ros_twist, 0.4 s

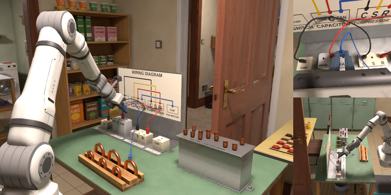R 634 310 956, 70 3 -71, 4 -100 0, 11. Base. Camera -118 -631 1296, 67 70 -23, 72 -69 -1

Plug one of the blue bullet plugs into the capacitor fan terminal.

twist: {linear: {x: 0.000, y: -0.001, z: -0.001}, angular: {x: 0.00, y: 0.00, z: 0.00}}
gripper: {position: 0.000}
cmd_vel: {linear: {x: 0.000, y: 0.000}, angular: {z: 0.000}}
